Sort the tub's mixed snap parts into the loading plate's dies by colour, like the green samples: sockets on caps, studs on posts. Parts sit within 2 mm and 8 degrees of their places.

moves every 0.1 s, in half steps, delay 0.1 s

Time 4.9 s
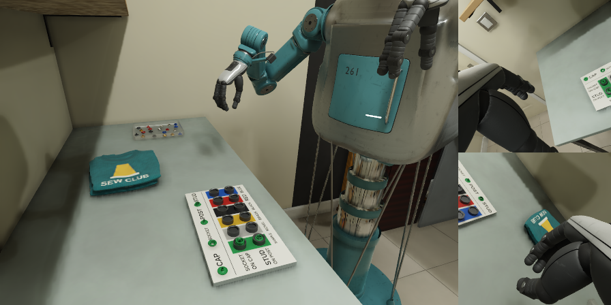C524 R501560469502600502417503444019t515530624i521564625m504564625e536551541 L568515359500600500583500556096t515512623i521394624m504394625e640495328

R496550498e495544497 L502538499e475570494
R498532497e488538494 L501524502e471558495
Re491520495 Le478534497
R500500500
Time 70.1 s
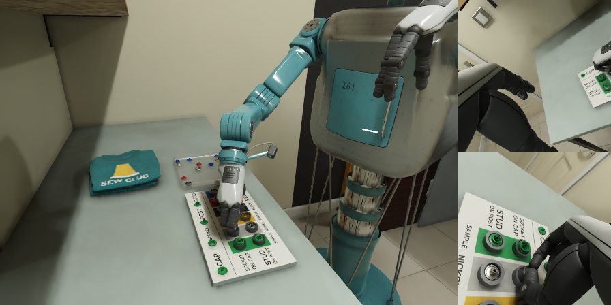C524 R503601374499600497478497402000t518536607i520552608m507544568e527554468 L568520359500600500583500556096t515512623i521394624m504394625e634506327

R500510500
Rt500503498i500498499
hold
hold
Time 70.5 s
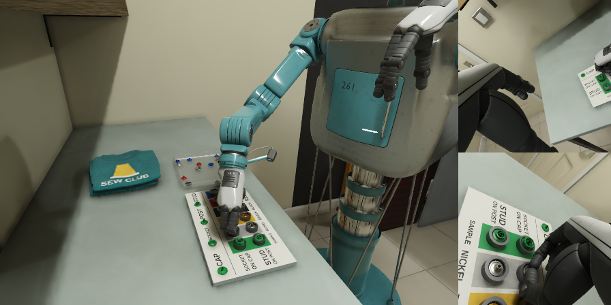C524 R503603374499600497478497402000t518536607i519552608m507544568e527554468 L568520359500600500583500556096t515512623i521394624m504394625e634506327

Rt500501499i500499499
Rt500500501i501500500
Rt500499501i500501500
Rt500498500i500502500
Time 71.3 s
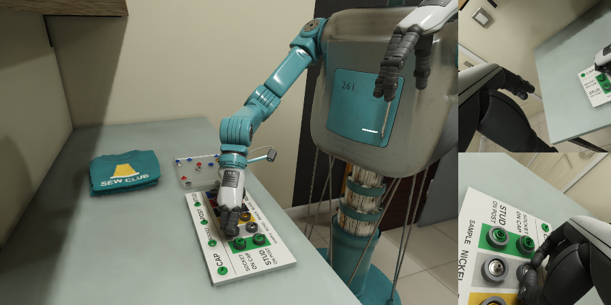C524 R503602374499600497478497402004t518532607i519559608m507543570e527554468 L568520359500600500583500556096t515512623i521394624m504394625e634506327

R498494501m500500503
R497484505
R484478525500496500500
R468482553500492500500
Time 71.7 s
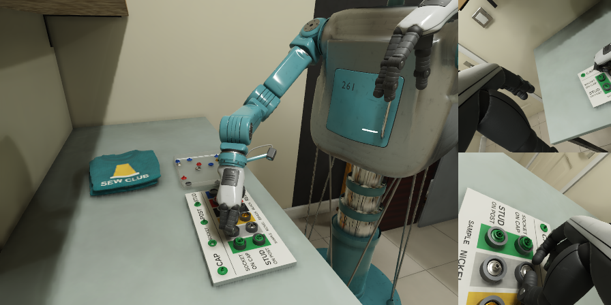C524 R502600375499600497478497402005t518533607i518561608m507543574e525554470 L568520359500600500583500556096t515512623i521394624m504394625e634506327

R453488579500490500500
R446494592500490500500
R443498599500488500500
R443498599499488498500
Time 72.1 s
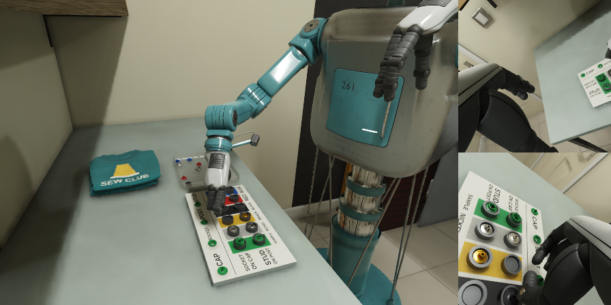C524 R492598391499600497485497401005t518533607i518561608m507543574e519555486 L568520359500600500583500556096t515512623i521394624m504394625e634506327

R441498599500488497500
R441498599502486499500
R441498599500486500500
R442498600500488500500
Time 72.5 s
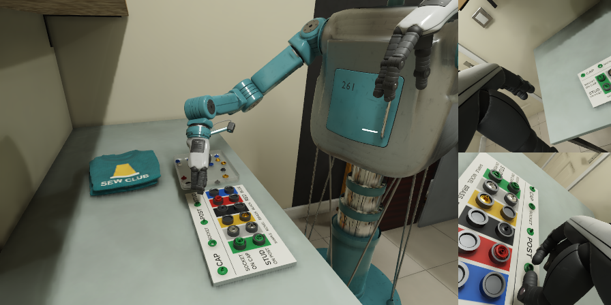C524 R480597412500600496495496400005t518533607i518561608m507543574e515553501 L568520359500600500583500556096t515512623i521394624m504394625e634506327

R444500596502488499500
R447498588500488500500
R455500575500488500500
R465508562500488500500
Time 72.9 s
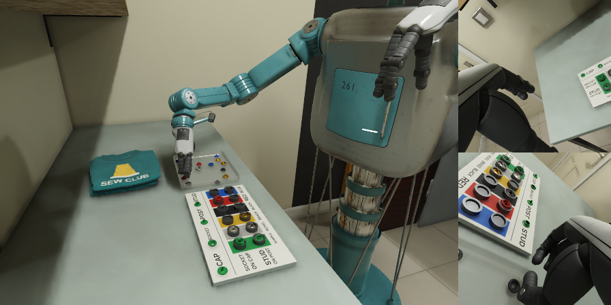C524 R468597432500600496504496400005t518533607i518561608m507543574e513550510 L568520359500600500583500556096t515512623i521394624m504394625e634506327

R476514540501488502500
R489518519501490502500
R497514505502492499500
hold
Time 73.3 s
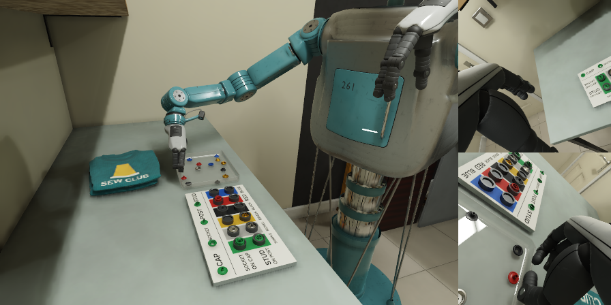C524 R464600439500600496512496401005t518533607i518561608m507543574e512549509 L568520359500600500583500556096t515512623i521394624m504394625e634506327

hold
hold
R503508500
R506516501
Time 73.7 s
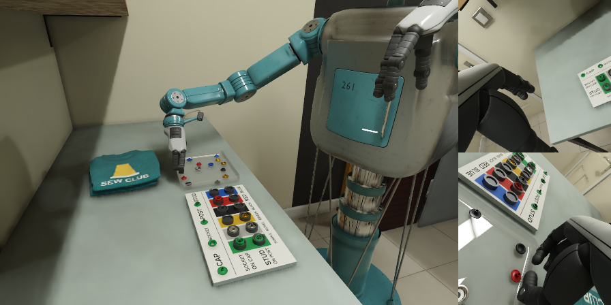C524 R464601439501600497513497401005t518533607i518561608m507543574e512549509 L568520359500600500583500556096t515512623i521394624m504394625e634506327

R508524501
R506526501
R503522500
R502514499
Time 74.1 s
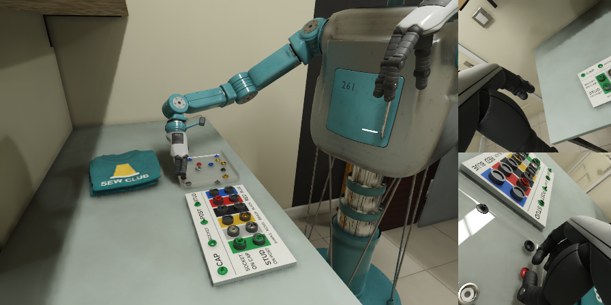C524 R465606439501600497513497401005t518533607i518561608m507543574e513550508 L568520359500600500583500556096t515512623i521394624m504394625e634506327

hold
R500502500
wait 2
R500500500t500503500i500497500
Rt500505500i500495500
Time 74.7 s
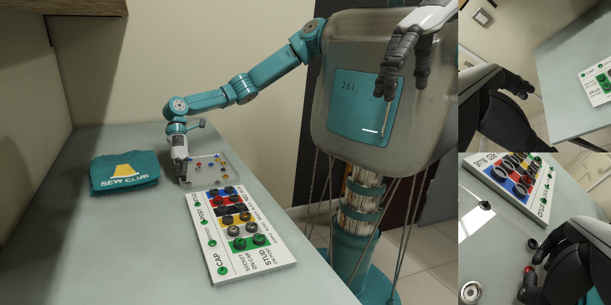C524 R465607439501600497513497401004t518533607i518561608m507543574e513551508 L568520359500600500583500556096t515512623i521394624m504394625e634506327

Ri500494500
Ri501494500
Ri501494499
Rt500502499
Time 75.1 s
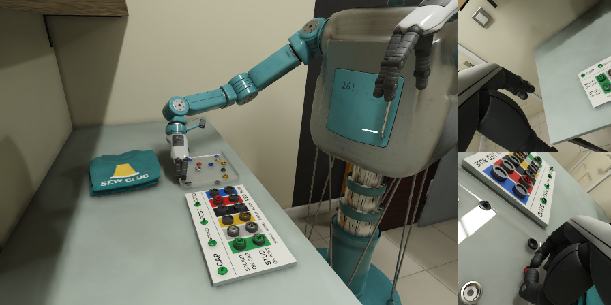C524 R465607439501600497513497401000t518537607i519554608m507543574e513551508 L568520359500600500583500556096t515512623i521394624m504394625e634506327

R500498500t500498499i500499499
R500486500t500500498i500498498m500500499
R505472496m500500497
R525460480t500502499i500497499e498494520
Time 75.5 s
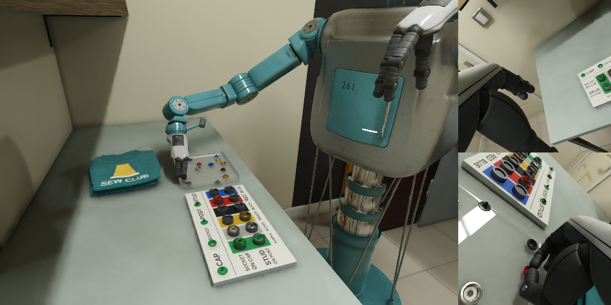C524 R465605439501600497513497401000t518536606i519552607m507543573e513550509 L568520359500600500583500556096t515512623i521394624m504394625e634506327

R547458460m500500497e499498518
R571470441m500500497e507508505
R583486428500500500500
R590496423
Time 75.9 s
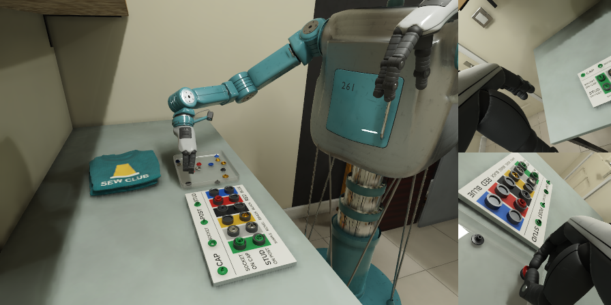C524 R477598430500600497513497401000t517536606i519551608m507544569e514551510 L568520359500600500583500556096t515512623i521394624m504394625e634506327

R590498423
R585496427
R577498433
R564504446
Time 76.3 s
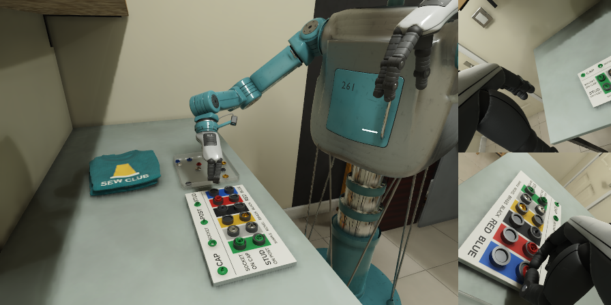C524 R495597414500600497513497401000t517536606i519551608m507543569e517556503 L568520359500600500583500556096t515512623i521394624m504394625e634506327

R550510460
R528514478
R511516491
R502512499
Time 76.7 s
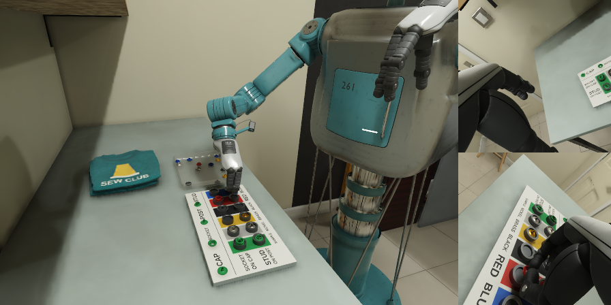C524 R504599407500600497513497401000t517536606i519551608m507543568e519558500 L568520359500600500583500556096t515512623i521394624m504394625e634506327

hold
hold
hold
R497504500
R496510498
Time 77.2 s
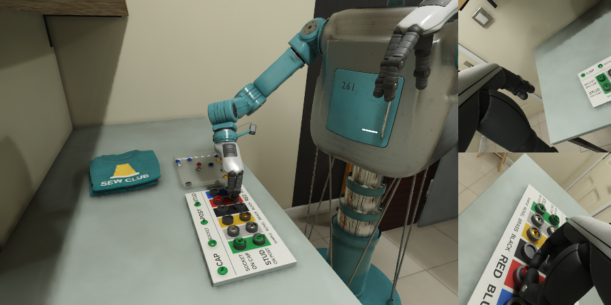C524 R504600407501600497513497401000t517536606i519551608m507543568e520558499 L568520359500600500583500556096t515512623i521394624m504394625e634506327

R497512500
R500510500
hold
hold
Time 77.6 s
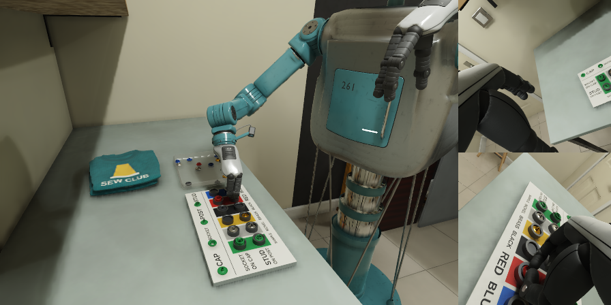C524 R503602407501600497513497401000t517536606i519551608m507543568e520559499 L568520359500600500583500556096t515512623i521394624m504394625e634506327

hold
Rt500501500i500499500
Rt500499500i500499500
Ri500501500
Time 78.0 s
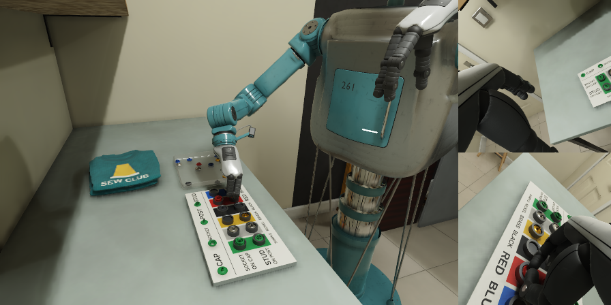C524 R503602407501600497513497401000t517536606i519551608m507543568e520559499 L568520359500600500583500556096t515512623i521394624m504394625e634506327

Rt500498500i500502500
Rt500497500i499504500
Rt500492500i499511500m500500502
Rt500492501i499512500
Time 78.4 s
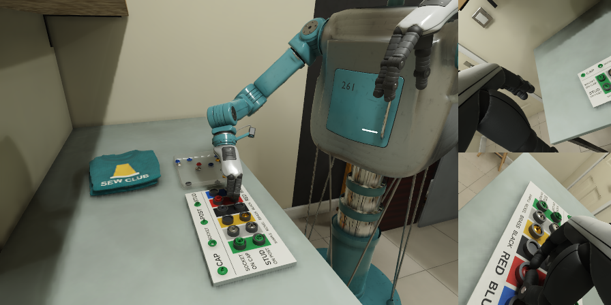C524 R503602407501600497513497401003t517532606i519556608m507543569e520559499 L568520359500600500583500556096t515512623i521394624m504394625e634506327

Rt500496501m499501503
Rt500501500m499500504
hold
R498494501500502500500m500500502
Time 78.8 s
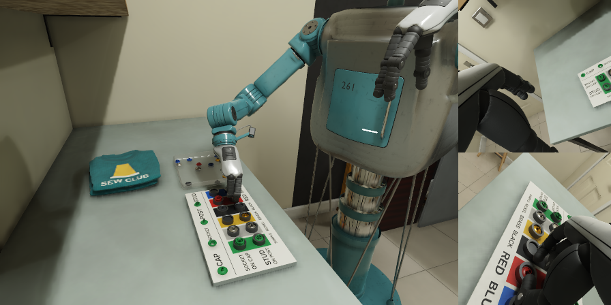C524 R503602407501600497513497401010t517529606i518565608m506543573e520559499 L568520359500600500583500556096t515512623i521394624m504394625e634506327

R495484507500504500500
R486478527500510500500
R471480559500520500500
R458488585500528500500
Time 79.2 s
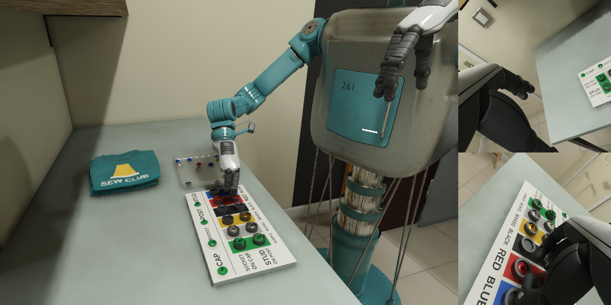C524 R500599413500600497505497400010t517529606i518565608m506544574e519558505 L568520359500600500583500556096t515512623i521394624m504394625e634506327

R451494598500532500500
R447498604500534500500
R448498605500536500500
R448498605500536500500
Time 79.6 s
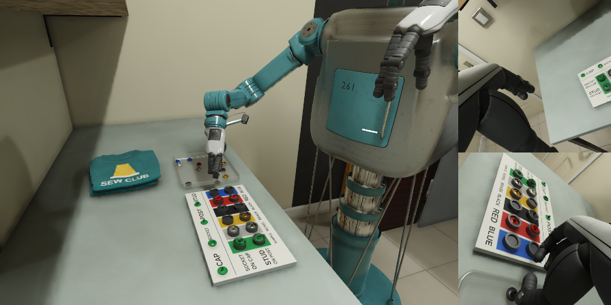C524 R489598434499600496480496402010t517529606i518565608m506544574e521555525 L568520359500600500583500556096t515512623i521394624m504394625e634506327

R446498605500536500500
R447498601500536500500
R452498594500538500500
R459502584503536500500
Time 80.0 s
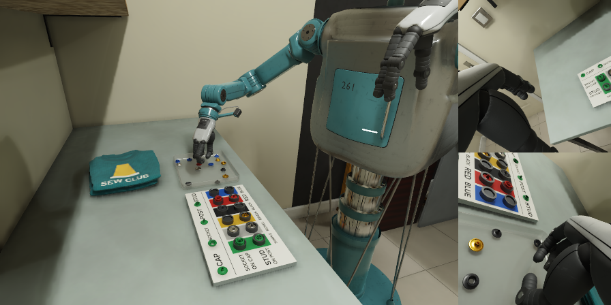C524 R479597455498600496455496411010t517529606i518565608m506544574e525549541 L568520359500600500583500556096t515512623i521394624m504394625e634506327

R468508566503534500500
R478514543500532500500
R489518522500530500500
R495514507500522500500
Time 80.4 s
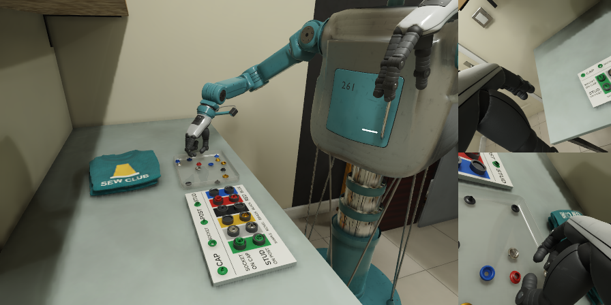C524 R474600465498600497435496424010t517529606i518565608m506544574e529548546 L568520359500600500583500556096t515512623i521394624m504394625e634506327

hold
R500502500
hold
hold
R502508496
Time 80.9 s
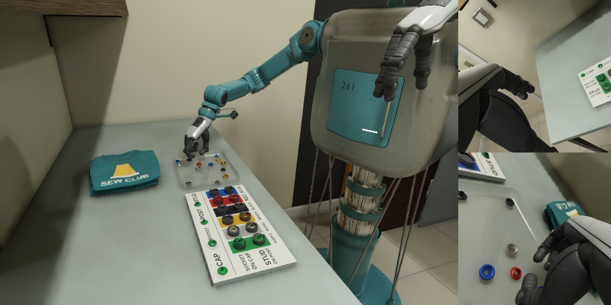C524 R474600465498600497432496427010t517529606i518565608m506544574e529549546 L568520359500600500583500556096t515512623i521394624m504394625e634506327

R505518493
R505530493
R505536496
R503528498
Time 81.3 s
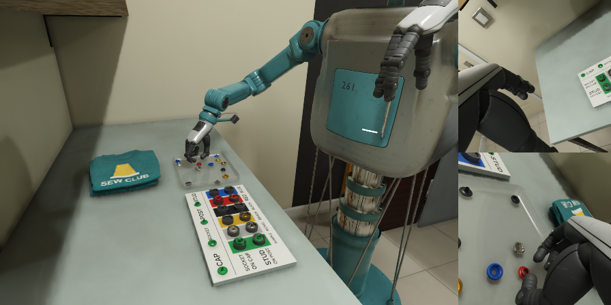C524 R475606464498600497432496427010t517529606i518565608m506544574e531552544 L568520359500600500583500556096t515512623i521394624m504394625e634506327

R500516497
R500508500
hold
hold
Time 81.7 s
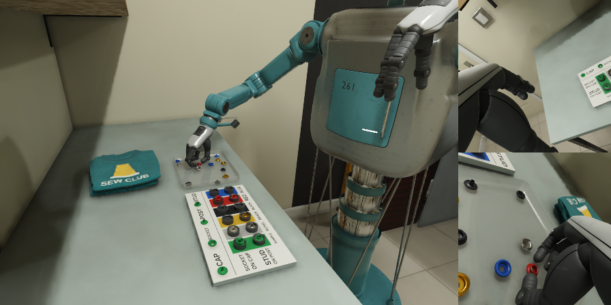C524 R475608464497600497432496427010t517529606i518565608m506544574e531553544 L568520359500600500583500556096t515512623i521394624m504394625e634506327

Rt501502501i500497500
Rt500504501i500495500
Ri500495500
Rt500504500i500495500
Ri500495500
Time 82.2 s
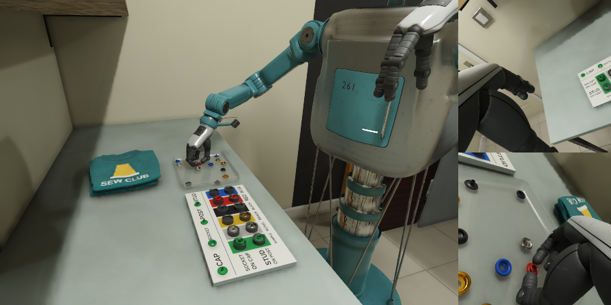C524 R475608464497600497432496427006t517531607i518560608m506544574e531553544 L569520359500600500583500556096t515512623i521394624m504394625e634506327

Ri500495500
Rt500500499i500499499
Ri500498498m500500498
R500502500t500502499i500497499m500500497
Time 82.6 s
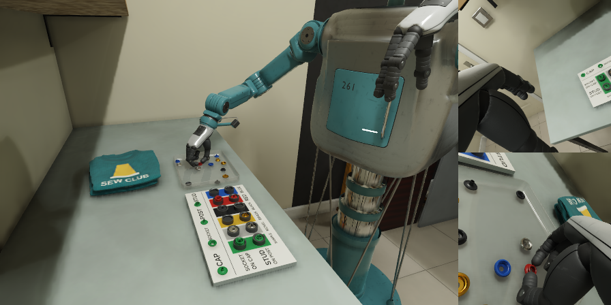C524 R475608464497600497432496427005t517531606i518559608m506544573e531553544 L568520359500600500583500556096t515512623i521394624m504394625e634506327

R500492500t500503499m500500497
R500480497m500500497
R508462481
R520454461
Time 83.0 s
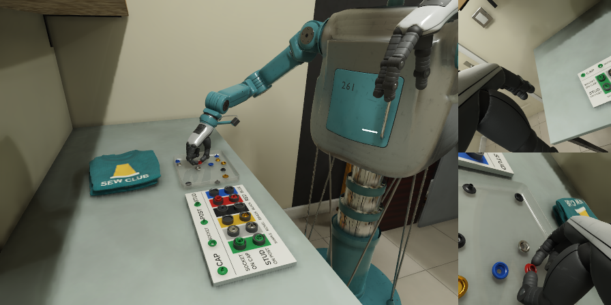C524 R475604463497600497432496427004t518532607i518559609m506544570e530552544 L568520359500600500583500556096t515512623i521394624m504394625e634506327

R534466434
R542482415
R549494404
R549496404
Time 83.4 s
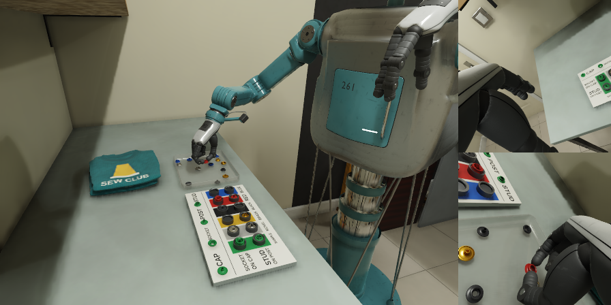C524 R484599447498600497432496427004t518532607i518559609m506544569e529559533 L568520359500600500583500556096t515512623i521394624m504394625e634506327

R549498404i501496497m500500499
R548498406
R548498406
R549498407
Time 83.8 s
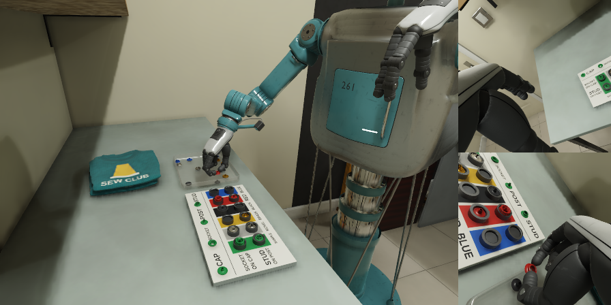C524 R494598427498600497432496427004t518532607i518559608m506544568e530566515 L568520359500600500583500556096t515512623i521394624m504394625e634506327

R545498415
R538500426
R529506441
R522512457
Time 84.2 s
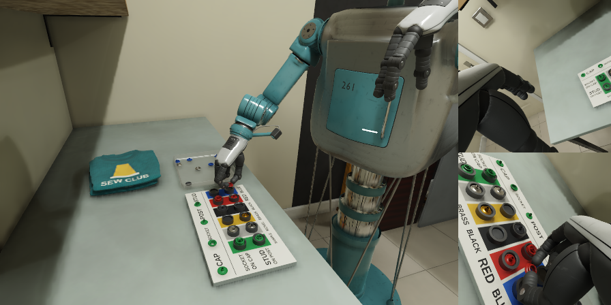C524 R502599411498600497432496427004t518532607i518559608m506544568e533569500 L568520359500600500583500556096t515512623i521394624m504394625e634506327

R513514477
R505516491
hold
hold
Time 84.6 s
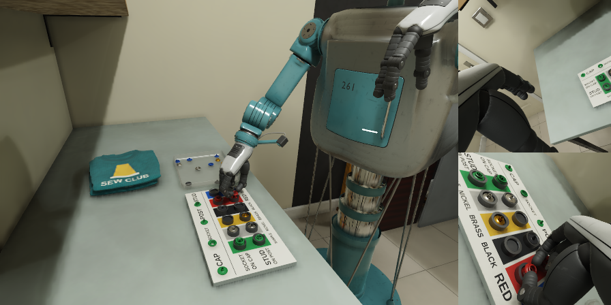C524 R504601408498600497432496427004t518532607i518559608m506544568e534570497 L568520359500600500583500556096t515512623i521394624m504394625e634506327

hold
R498504501
R497510502
R497510502
R498508501
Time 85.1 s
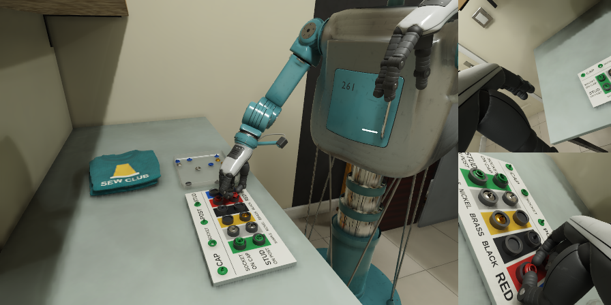C524 R503603408497600497432496427004t518532607i518559608m506544568e534570497 L568520359500600500583500556096t515512623i521394624m504394625e634506327

hold
hold
Rt500501499i501497498
Rt500501500i500499500
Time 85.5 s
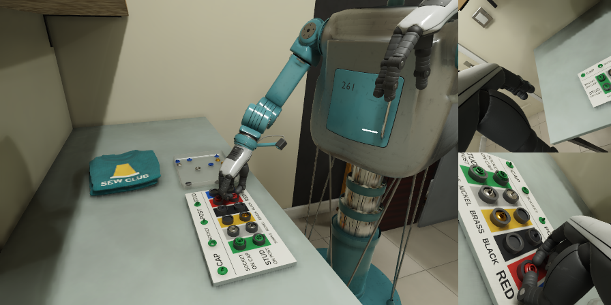C524 R503603408497600497432496427004t518532607i518559608m506544568e534570497 L568520359500600500583500556096t515512623i521394624m504394625e634506327

Rt500499500i500501500
Rt500498500
Rt500497501i500502500
Rt500497500i499503500
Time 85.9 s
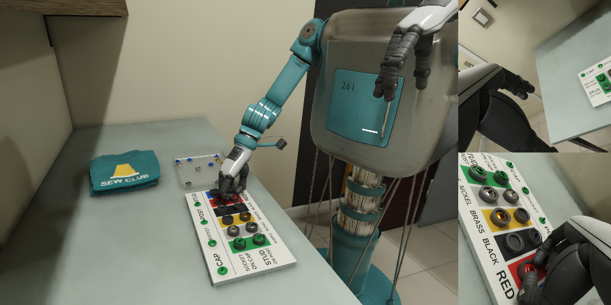C524 R503603408497600497432496427006t518531606i518560608m506544568e534570497 L568520359500600500583500556096t515512623i521394624m504394625e634506327

Rt500494501i499507500m500500501
Rm500500503
Rt499495500m500500504
Ri500501500m500500504
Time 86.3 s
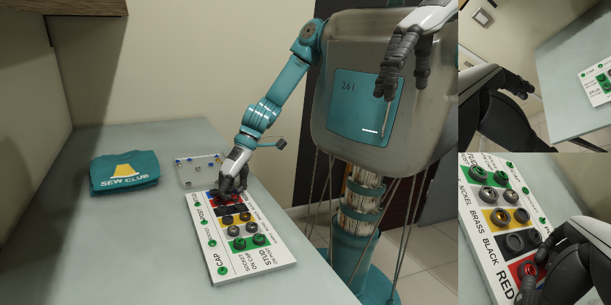C524 R503603408497600497432496427015t517525607i517567608m506544571e534570497 L568520359500600500583500556096t515512623i521394624m504394625e634506327

Rt499500500
R498490501t500503500i500499500m500500502
R495480509500498500500
R479478532500494500500
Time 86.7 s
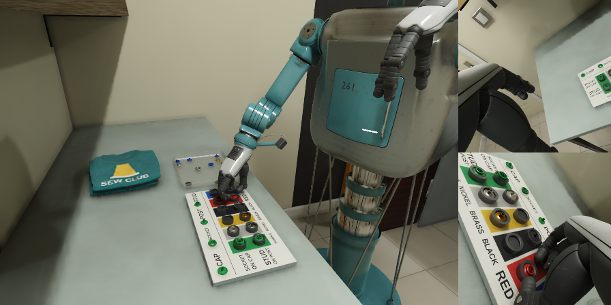C524 R503601409497600497432496426013t517526607i517566608m506543574e534570498 L568520359500600500583500556096t515512623i521394624m504394625e634506327

R464482557499490498500e471480559
R452488577499488496500
R445492588499486496500
R443496589496486495500
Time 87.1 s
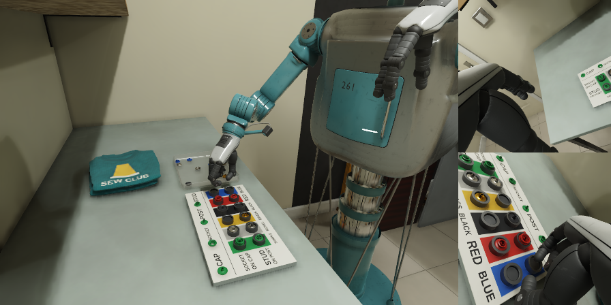C524 R494599423500600496439497421013t517527607i517566608m506543574e528565513 L568520359500600500583500556096t515512623i521394624m504394625e634506327

R442496590496486495500
R442496590498486497500
R443498589498484497500
R450498581499484496500
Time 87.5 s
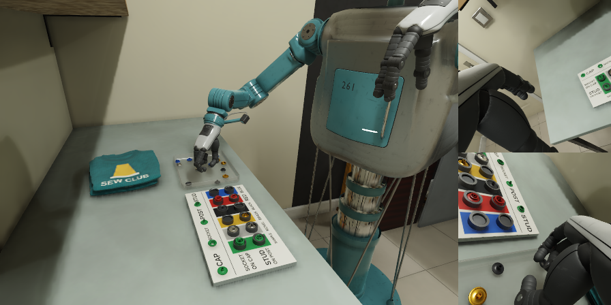C524 R482598442503600494448496415013t517527607i517566608m506543574e524556530 L568520359500600500583500556096t515512623i521394624m504394625e634506327

R455498572499486496500
R464504557498486497500
R472510542498488497500
R486516524498488497500
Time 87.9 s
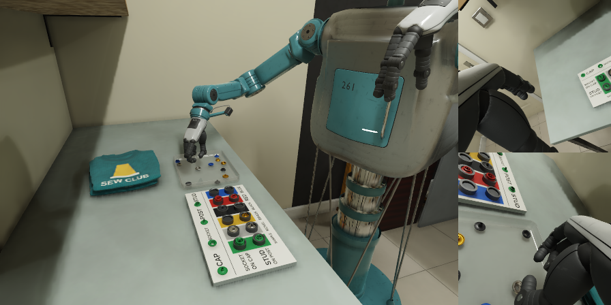C524 R474599454506600493456496410013t517527607i517566608m506543574e523550537 L568520359500600500583500556096t515512623i521394624m504394625e634506327

R493514508498490497500
R498510501
R500504500502496499500
R500502500502498499500
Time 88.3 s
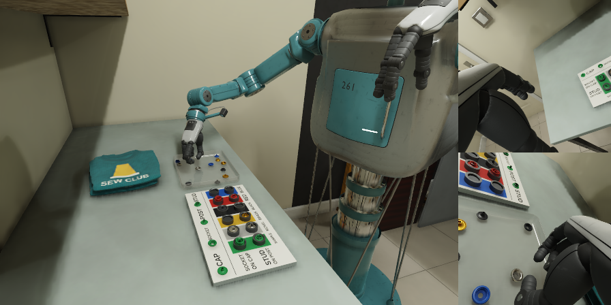C524 R473601456508599493461496408013t517527607i517566608m506543574e523550536 L568520359500600500583500556096t515512623i521394624m504394625e634506327

R502500499500500500500
R502500499
hold
hold
